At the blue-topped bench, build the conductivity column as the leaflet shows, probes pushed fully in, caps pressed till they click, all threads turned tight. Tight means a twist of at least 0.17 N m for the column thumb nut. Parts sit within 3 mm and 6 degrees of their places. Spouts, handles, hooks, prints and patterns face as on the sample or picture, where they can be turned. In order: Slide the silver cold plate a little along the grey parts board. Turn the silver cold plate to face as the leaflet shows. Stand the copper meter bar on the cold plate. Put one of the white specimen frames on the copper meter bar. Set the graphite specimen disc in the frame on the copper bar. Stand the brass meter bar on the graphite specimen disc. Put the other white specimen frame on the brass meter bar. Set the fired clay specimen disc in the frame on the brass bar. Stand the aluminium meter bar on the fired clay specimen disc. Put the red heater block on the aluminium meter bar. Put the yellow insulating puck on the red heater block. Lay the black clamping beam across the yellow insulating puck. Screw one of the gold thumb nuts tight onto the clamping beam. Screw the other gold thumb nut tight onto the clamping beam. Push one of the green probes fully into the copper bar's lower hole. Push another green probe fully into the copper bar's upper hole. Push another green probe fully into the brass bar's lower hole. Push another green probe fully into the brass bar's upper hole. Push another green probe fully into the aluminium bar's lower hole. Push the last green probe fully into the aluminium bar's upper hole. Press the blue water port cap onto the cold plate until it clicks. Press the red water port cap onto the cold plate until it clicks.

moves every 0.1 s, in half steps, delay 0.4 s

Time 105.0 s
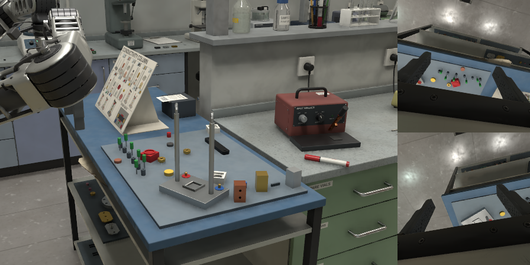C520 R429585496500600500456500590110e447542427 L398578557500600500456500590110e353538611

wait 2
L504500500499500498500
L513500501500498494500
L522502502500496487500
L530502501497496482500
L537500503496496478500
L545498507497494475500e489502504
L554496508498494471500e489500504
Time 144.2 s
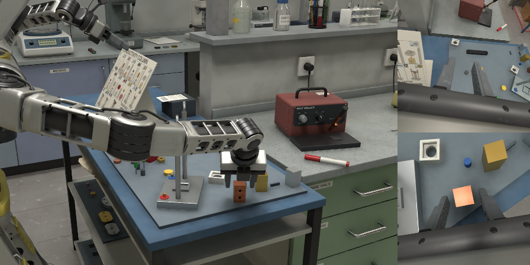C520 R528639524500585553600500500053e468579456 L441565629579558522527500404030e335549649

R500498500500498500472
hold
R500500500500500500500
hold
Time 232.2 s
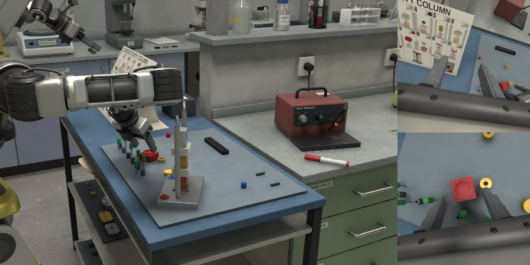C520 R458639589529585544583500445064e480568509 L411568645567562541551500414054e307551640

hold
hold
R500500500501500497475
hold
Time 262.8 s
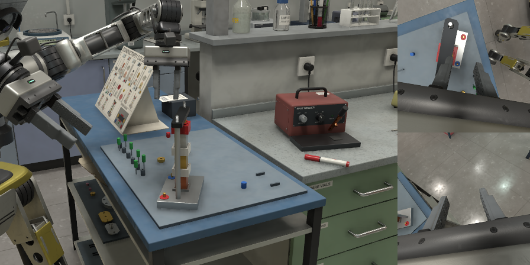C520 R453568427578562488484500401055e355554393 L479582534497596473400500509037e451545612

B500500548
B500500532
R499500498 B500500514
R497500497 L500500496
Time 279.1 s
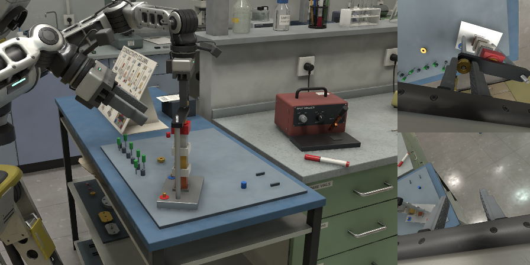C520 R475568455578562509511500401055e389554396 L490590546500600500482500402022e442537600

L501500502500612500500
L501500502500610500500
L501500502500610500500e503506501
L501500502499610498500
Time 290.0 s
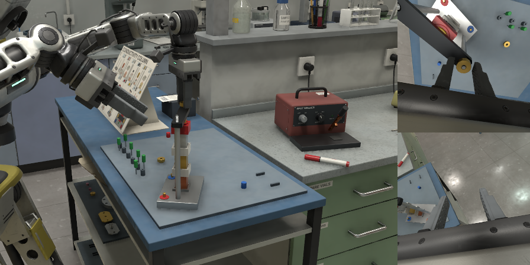C520 R475568455578562509511500401055e389554396 L490590546500600500450500587032e445546601

L500500500499388498500
L499500498499388498500e494484500
L500500500498390501500
L500500500500390500500
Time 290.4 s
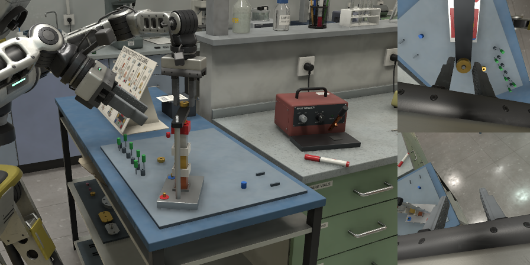C520 R475568455578562509511500401055e389554396 L490590546500600500403499522032e445543601

L500500500500390500500
L500498500500390500500e492482496
L500500500500388500500
L500500500500388500500
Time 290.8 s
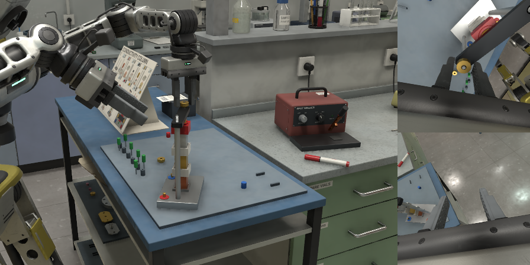C520 R475568455578562509511500401055e389554396 L490590546500600500417500444032e444540601

L500500500500390500500
L500500500500390500500
L500500500500388500500e491478493
L500500500500388500500
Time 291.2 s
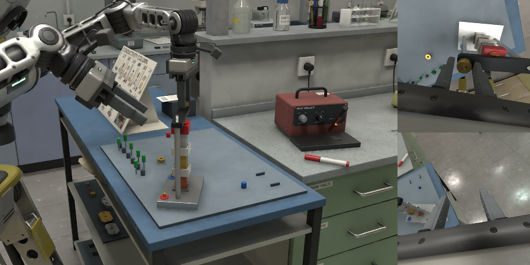C520 R475568455578562509511500401055e389554396 L490590546500600500485500401032e442537600

L500498500499390498500
L500500500500390500500
L500500500500390500500
L500500500500390500500
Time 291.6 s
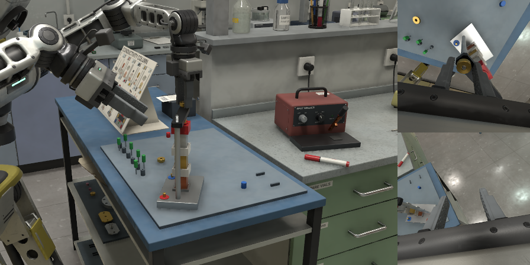C520 R475568455578562509511500401055e389554396 L490590546500600500562500422032e441534599

L500500500500396500500
L500502500500434500500e492486490
L500502500500476500500
hold
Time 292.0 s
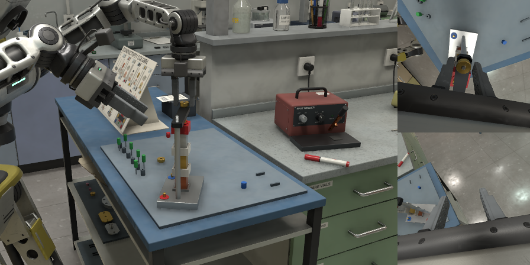C520 R475568455578562509511500401055e389554396 L490590546500600500600500492032e439530597

hold
L500500500500500500486
hold
hold
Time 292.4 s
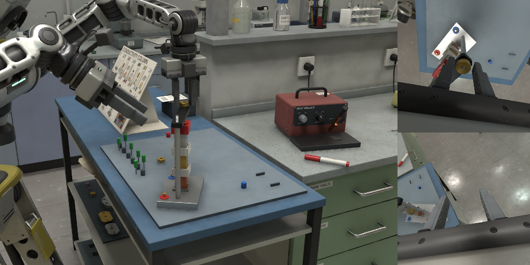C520 R475568455578562509511500401055e389554396 L490590546500600500591500541032e438527595

hold
L500500500500500500493
hold
L500500500500500500504
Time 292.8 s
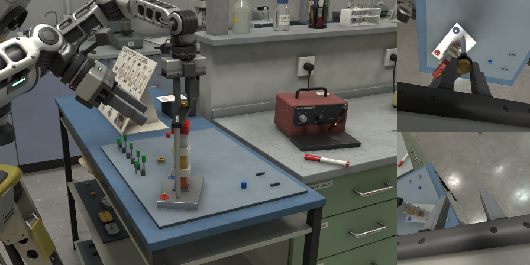C520 R475568455578562509511500401055e389554396 L490590546500600500591500541023e438527595

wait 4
L500500500500546500500
L500500500500592500500
L500500500500610500500
L500500500500606500500
L500500500500580500500
L500500500500554500500
L500500500500540500500
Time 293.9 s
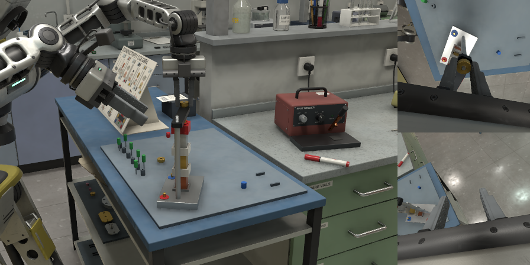C520 R475568455578562509511500401055e389554396 L490590546500600500600500499023e439529596

L500500500500536500500
L500500500500536500500
L500500500500542500500
L500500500500566500500
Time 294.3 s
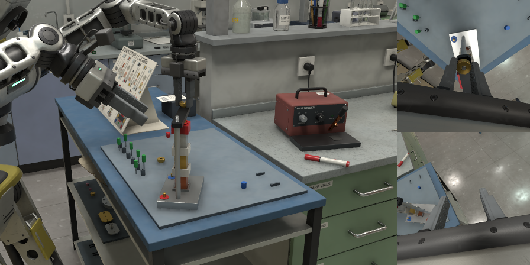C520 R475568455578562509511500401055e389554396 L490591546500600500585500447023e440532598

L500500500500588500500e503508503
L500500500500578500500
L500500500500554500500
L500500500500540500500
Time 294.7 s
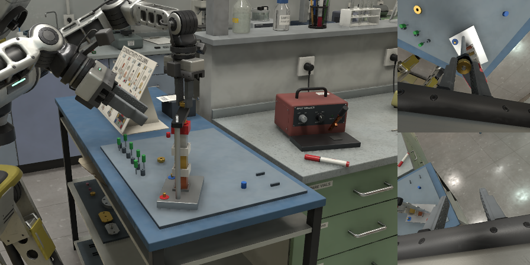C520 R475568455578562509511500401055e389554396 L490591546500600500565500424023e441534599

L500500500500536500500
L500500500500536500500
L500498500500542500500
L500498500500566500500
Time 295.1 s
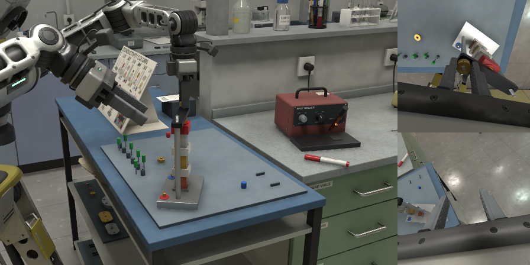C520 R475568455578562509511500401055e389554396 L490591546500600500519500402023e442536600

L500498500500594500500
L500498500500608500500
L501498502500606500500
L501498502500580500500e501504502
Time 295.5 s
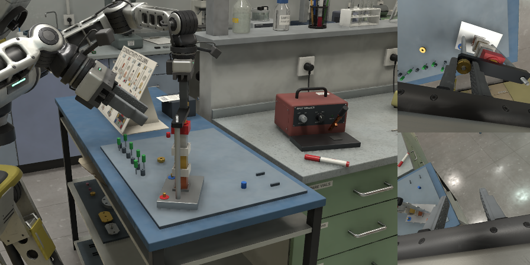C520 R475568455578562509511500401055e389554396 L490591546500600500488500401023e442537600

L501498502500552500500
L501498502502540499500
L501498502502538499500
L501498502500536500500
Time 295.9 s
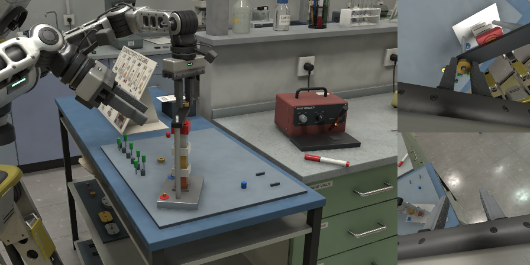C520 R475568455578562509511500401055e389554396 L490591546500600500424499435023e444541601

L501500502500540500500
L501500502500566500504
L501500502500590500500
L501500502500578500500
